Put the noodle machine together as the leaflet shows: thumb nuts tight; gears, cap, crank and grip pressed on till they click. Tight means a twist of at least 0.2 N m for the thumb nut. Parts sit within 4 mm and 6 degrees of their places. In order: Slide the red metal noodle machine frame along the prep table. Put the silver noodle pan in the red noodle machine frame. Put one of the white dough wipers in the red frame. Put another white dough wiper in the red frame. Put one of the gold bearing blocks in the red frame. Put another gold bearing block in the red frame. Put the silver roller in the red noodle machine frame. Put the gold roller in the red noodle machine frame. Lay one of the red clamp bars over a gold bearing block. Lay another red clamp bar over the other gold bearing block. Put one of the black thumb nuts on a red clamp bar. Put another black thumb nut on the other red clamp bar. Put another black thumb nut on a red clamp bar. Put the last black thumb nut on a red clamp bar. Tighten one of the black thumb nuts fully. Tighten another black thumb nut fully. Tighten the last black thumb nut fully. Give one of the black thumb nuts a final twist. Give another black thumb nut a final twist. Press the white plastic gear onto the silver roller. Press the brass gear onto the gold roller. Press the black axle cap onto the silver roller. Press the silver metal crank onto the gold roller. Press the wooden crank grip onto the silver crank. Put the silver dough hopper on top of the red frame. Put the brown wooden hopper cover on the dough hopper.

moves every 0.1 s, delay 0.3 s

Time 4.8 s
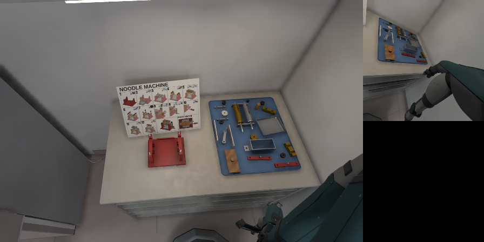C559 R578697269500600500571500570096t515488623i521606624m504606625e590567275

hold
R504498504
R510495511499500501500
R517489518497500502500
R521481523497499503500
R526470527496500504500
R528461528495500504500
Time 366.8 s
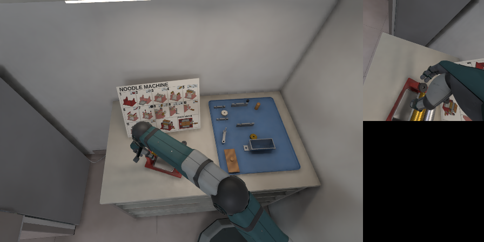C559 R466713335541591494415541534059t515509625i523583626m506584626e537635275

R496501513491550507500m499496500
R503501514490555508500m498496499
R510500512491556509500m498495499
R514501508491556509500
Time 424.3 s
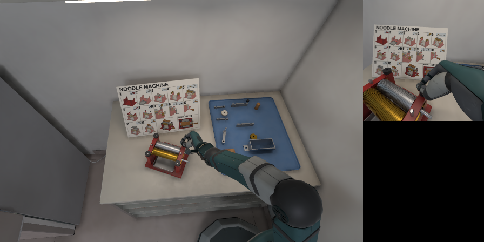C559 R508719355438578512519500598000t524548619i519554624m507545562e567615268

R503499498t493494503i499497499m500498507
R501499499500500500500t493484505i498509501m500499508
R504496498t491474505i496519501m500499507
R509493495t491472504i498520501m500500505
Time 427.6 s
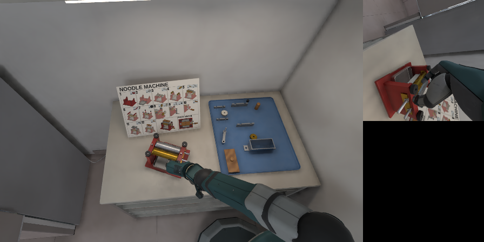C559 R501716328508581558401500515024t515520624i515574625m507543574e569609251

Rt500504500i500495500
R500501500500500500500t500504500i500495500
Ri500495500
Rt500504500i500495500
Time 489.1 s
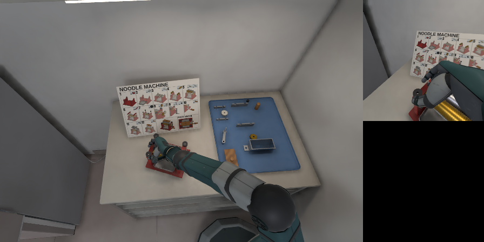C559 R472712345438578497495500600029t515517625i515577626m506544574e555619267

R537493544500508498500
R544495548500510498500
R549496549500510498500
R552499548500510498500
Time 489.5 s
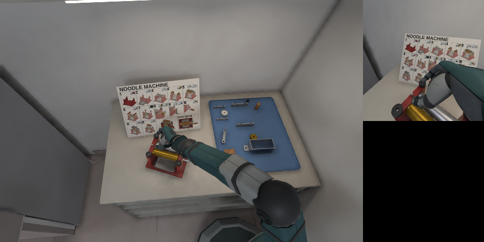C559 R482708359440580502504500600029t515516624i515577626m506543574e559619270

R554501546500510498500
R556502544500510498500
R559504542500510498500
R561506539500510498500
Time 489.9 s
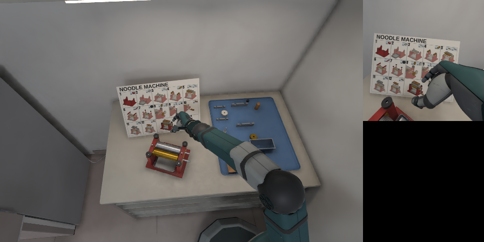C559 R505708381444582512520500598029t515516624i515578626m506543574e564621277

R562507537500510498500
R562509534500510498500
R563511531500510498500
R564514528500509498500
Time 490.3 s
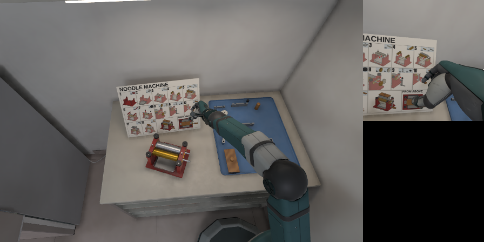C559 R529710397448583519534500594029t515516624i515578626m506543574e570625285

R565517526499509498500
R563521523499509498500
R560525520500508498500
R552528516500507498500
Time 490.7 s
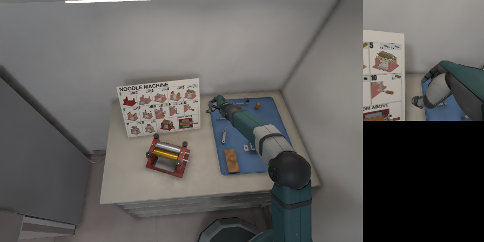C559 R552716408453585524545500590029t515516624i515578626m506543574e578630292

R543531513499505498500
R530532509499503499500
R519531506500502499500
R509525504
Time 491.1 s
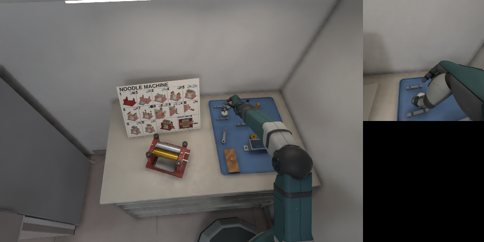C559 R573727415457586527553500585029t515516624i515578626m506544574e585637300

R503520502
R500511501
hold
hold
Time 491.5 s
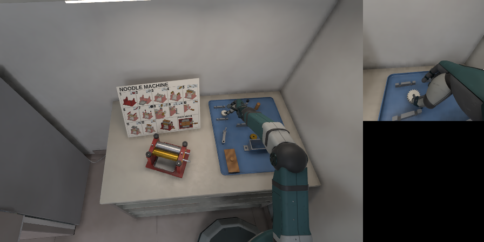C559 R577738417459587527554500584029t515516624i515578626m506544574e586644304

hold
R497512503
R493523505499499500500
R493526505
R496519503
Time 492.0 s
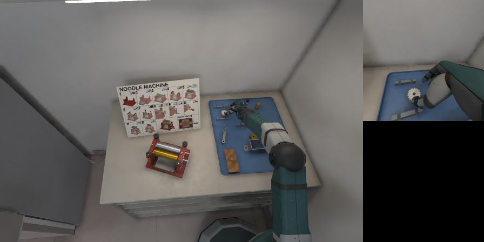C559 R577739417458587528554499584029t515516624i515578626m506544574e586646305

R498510501
hold
R499502500500500500500i500500499
hold
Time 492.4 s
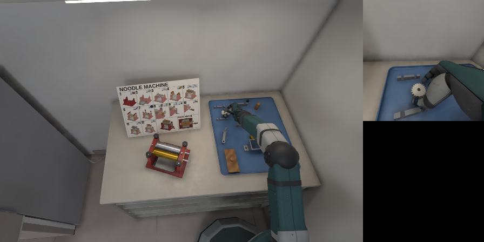C559 R575748419458587526554500584029t515516624i515577626m506544574e585651309

Rt500505500i500494500
Ri500496500
Ri500495500
Rt499504500i500495500
Rt499504500
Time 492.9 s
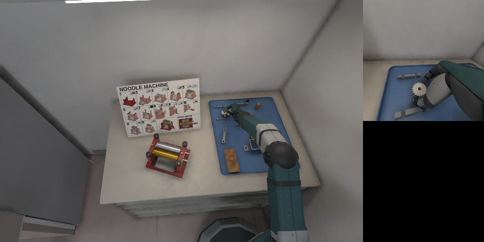C559 R575748419458587527553500584024t516519624i515574625m506544574e585651309

Rt499505500i500495500
Rt499501500i500499500
Rt500508498i501492498m500500499
Rt500515496i502485496m500500497
Rt501521495i503480495
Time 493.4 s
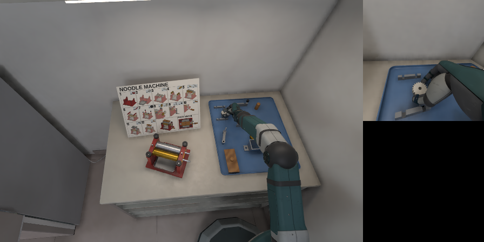C559 R575748419458587527554500584021t516521625i515571626m506544574e585651309

Ri502482495m500500497
Ri502481495m500500497
Rm500500497
Rm500500497
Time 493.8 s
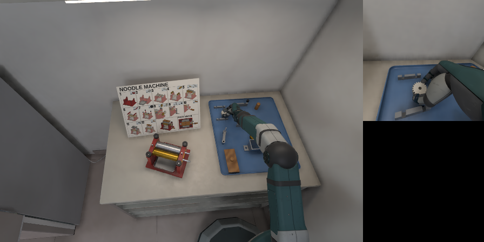C559 R575748419458587527554500584018t516522624i516569625m506544571e585651309

hold
Rm500500497
hold
R500500500m500500497
R500493499500502502500
R498483497502503504500t500517496i502484496m500501498
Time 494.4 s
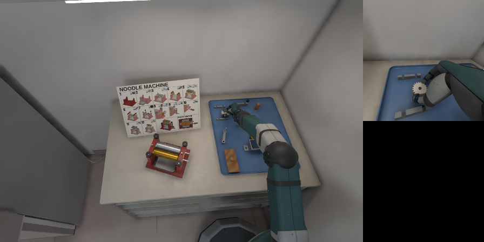C559 R575748419458587527553500585019t516522624i515568625m506544566e585651309

R493474489504507508500t499510498i501490498
R486472479506509513500t499508498i501492498m500501499
R477474467507511518500
R470478458508512522500t500511498i502489498
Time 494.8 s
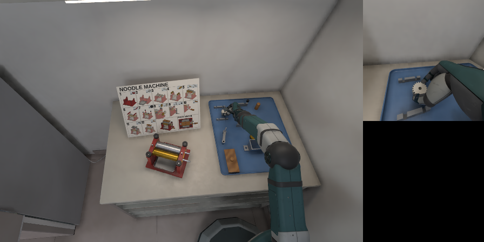C559 R573741416453582533559502581019t516522624i515569625m506545563e585646306

R465482449508511524500t501513497i502488497
R462486444507509526500t501515497i502486497
R462491441507508527500t501517496i502484495
R463494439506507529500t502519496i503482495
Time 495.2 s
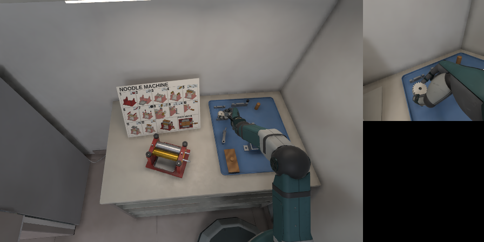C559 R560731398437559550569513571020t515522624i515569625m506545563e581632295

R464497438505505530500t502520495i503481494
R464498437504504531500i503482495
R465501438503502532500
R467503440502500533500
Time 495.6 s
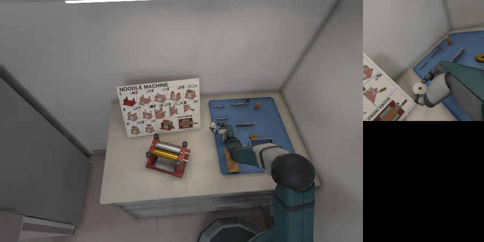C559 R548727377426530560567533567019t516522624i516568625m506545563e575626287

R469504444501499532500
R471505452500497531500
R471507464498496529500
R471508475498495525500
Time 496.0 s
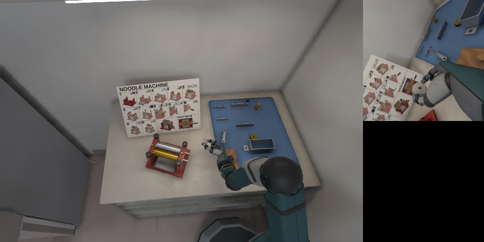C559 R535726353422494562548558567019t516522624i516568625m506545563e566628287

R475506488498496517500
R480503498499497509500
R488501501500498503500t501514497i501487497
Rt500508498i500492498
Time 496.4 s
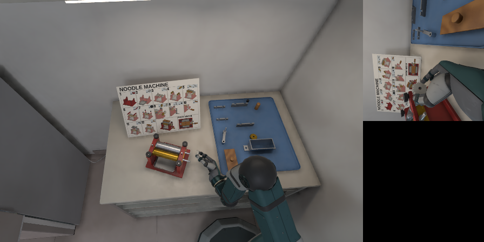C559 R525728342425469558522572566019t516522624i516568625m506545563e555637291

hold
hold
Rt501509499
hold
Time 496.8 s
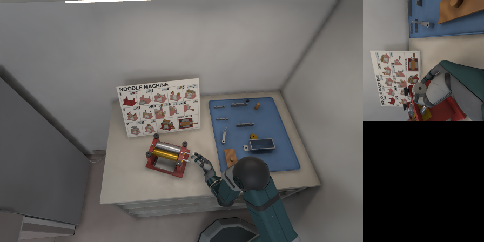C559 R522728342425467557519572567020t516522624i515569625m506545563e554638291

R498499501
R494499503499499501500
R492499504
R492499503499499501500
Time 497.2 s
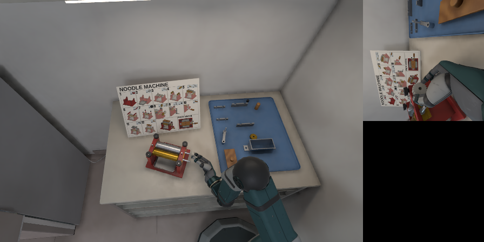C559 R522728342425467557518572567020t516522624i515569625m506545563e553638291

R494499502
hold
hold
R500500500
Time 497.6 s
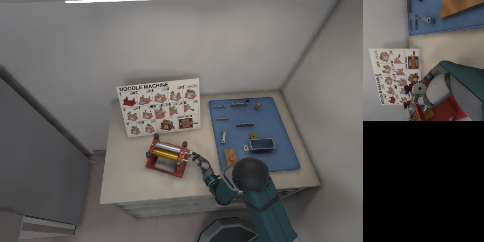C559 R519727343425466556517573566020t516522624i515569625m506545563e553637290

hold
R498500501499500500500
R495500502499499500500
R492499503
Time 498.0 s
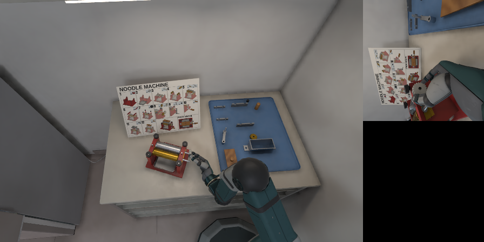C559 R519727343424466556517573566020t516522624i515569625m506545563e553637290

R491499503499499500500
R491500503499499501500
R491500503t500512498i502490498
R493500503500499500500t500510498i502492498
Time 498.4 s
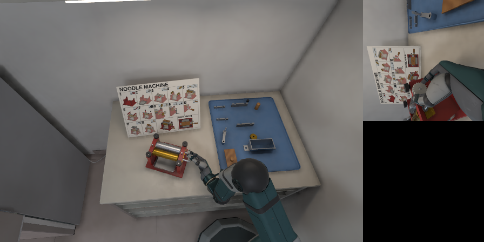C559 R516727344424467556516574565020t516522624i515569625m506545563e552637289

Rt499512497i501491498
R497499502t499514497i501489498
R501499501t500517496i502487497
R503499500501501500500t500518496i502485497
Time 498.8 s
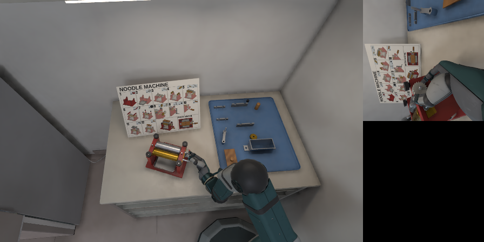C559 R514728345423467555515575565020t516521624i515568625m506545563e551637289

R505499499t501520495i502484495
R505500498t502521495i502483495
hold
Rt503520495i503482495
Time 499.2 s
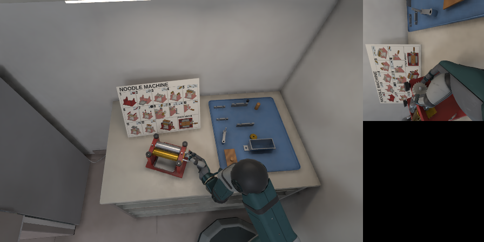C559 R515727345424467556515574565020t514522624i515568625m506545563e552637289

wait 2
Rt502510498i502491498
Rt500501500i499500500
Rt500498500i500502500
Rt500496500i500504500
Rt500494500i500507500m500499503
R500500500t501495500i500506500m500499507
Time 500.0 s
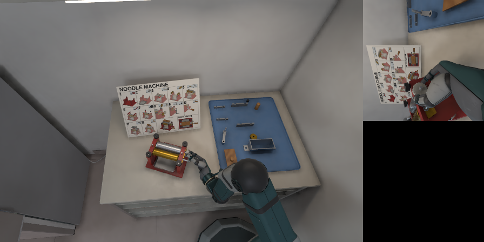C559 R516727344424467556515574565022t514520624i514570625m506545563e552637289

Rt501498500m500498507
Rt501501500m500500506
R506500498500501500500m500500505
R516500495500502500500
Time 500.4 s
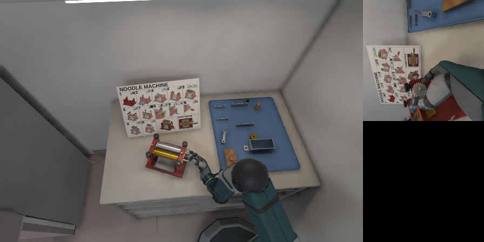C559 R516727344424467556515574565029t514515624i515576625m506543569e552637289

R527497496500505500500
R536491503500508500500m500500501
R542485511500510500500
R544479519500511500500
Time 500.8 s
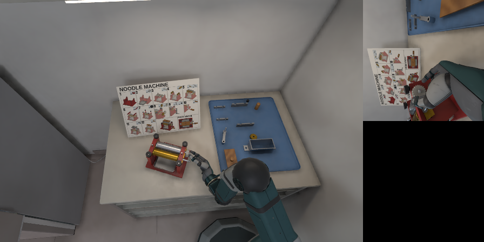C559 R522727343426467558518574565028t515517624i515577625m506543573e554636290

R540479522500511500500
R533481521500509500500
R522487515500506500500
R512493507
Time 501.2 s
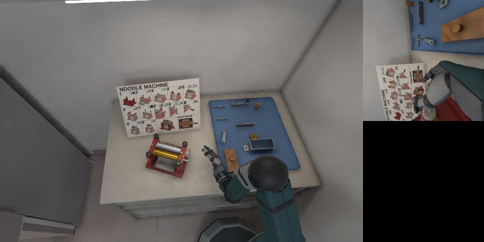C559 R539720350435467568527574561028t515517624i515577625m506543574e565629288

hold
R501500501
hold
R500498500
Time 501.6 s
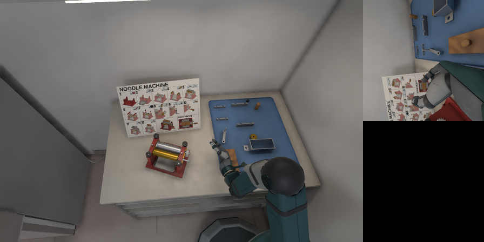C559 R545716354439467572530574560028t515517624i515577625m506543574e569626286

R501492500e500493501
R501484500e500485502
R500477500e500478501
R500473500e501474496
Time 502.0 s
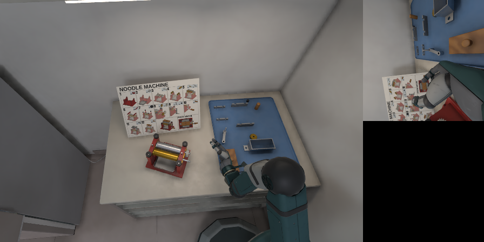C559 R545714354439467572530574560028t515517624i515577625m506543574e569625286

R500472500e502474495
R500475500e501476498
R500478500500500500500e500478501
R500479500e499479502
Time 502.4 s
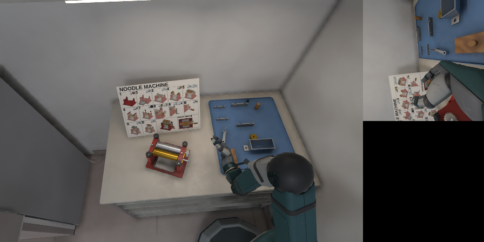C559 R545703354439467572530574560028t515517624i515577625m506543574e570614285

R500481500e499481504
R500487500e498486506
hold
hold
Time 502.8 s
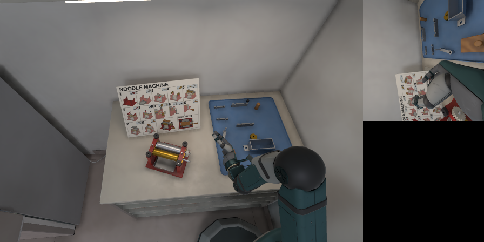C559 R545695354439467572530574560028t515517624i515577625m506543574e570605285

hold
hold
R500499500
B500500501
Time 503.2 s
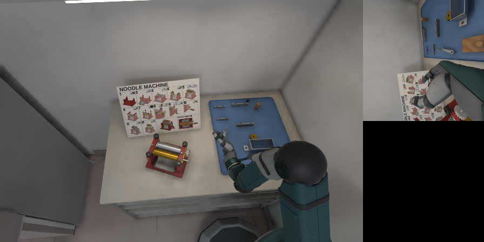C559 R545694354439467572530574560028t515517624i515577625m506543574e569604286

B500500506
B500500515
B500500525
B500500535
R499500500 B500500544
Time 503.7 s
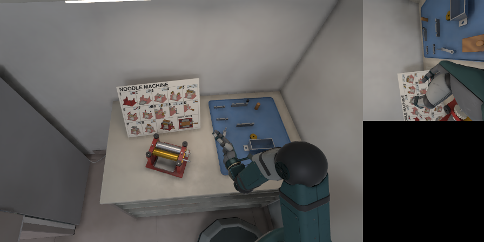C559 R544694353438467571530574560028t515517624i515577625m506543574e568604286

B500500553
B500500560
R500500499 B500500567
B500500573
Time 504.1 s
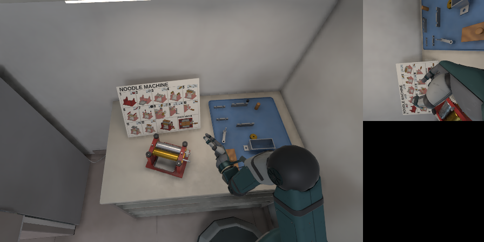C559 R527694346429467563522574563028t515517624i515577625m506543574e560604282

B500500577
R499499500500500500500 B500500580
B500500583
B500500585
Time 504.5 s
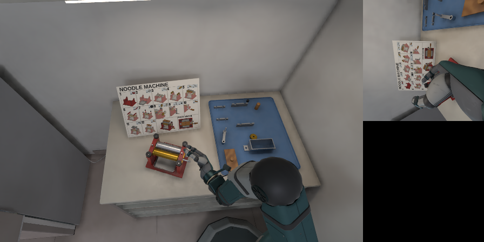C559 R506694331419467549510574566028t515517624i515577625m506543574e548604273

B500500585
B500500584
B500500582
B500500579
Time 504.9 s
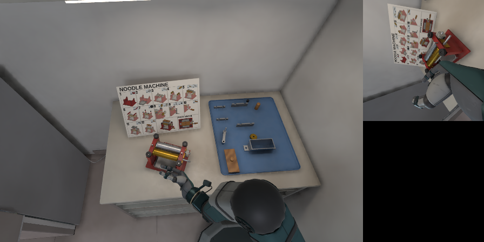C559 R479694303409467525492574567028t515517624i515577625m506543574e537604260

B500500575
B500500568
B500500562
R501500500 B500500554
